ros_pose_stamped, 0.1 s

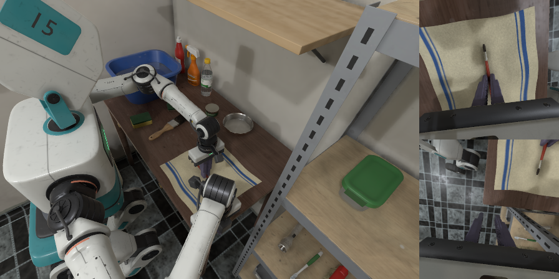R 354 -368 85, 0 0 -100, 99 14 0, 32. L 452 -121 18, 0 0 -100, -99 -14 0, 8. Base. Camera 205 -567 769, 34 59 -73, 89 -46 5
right_pose: {position: {x: 0.3538, y: -0.3677, z: 0.0853}, orientation: {x: 0.656, y: 0.755, z: 0.001, w: 0.001}}
right_gripper: {position: 0.0318}
left_pose: {position: {x: 0.4516, y: -0.1213, z: 0.0185}, orientation: {x: 0.756, y: -0.654, z: -0.001, w: 0.002}}
left_gripper: {position: 0.0077}
base: {forward: 0.0000, left: 0.0000, turn_left: 0.000}

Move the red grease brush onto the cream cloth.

right_pose: {position: {x: 0.3537, y: -0.3676, z: 0.0853}, orientation: {x: 0.656, y: 0.755, z: 0.001, w: 0.001}}
left_pose: {position: {x: 0.4517, y: -0.1210, z: 0.0151}, orientation: {x: 0.755, y: -0.655, z: 0.001, w: 0.002}}
left_gripper: {position: 0.0000}
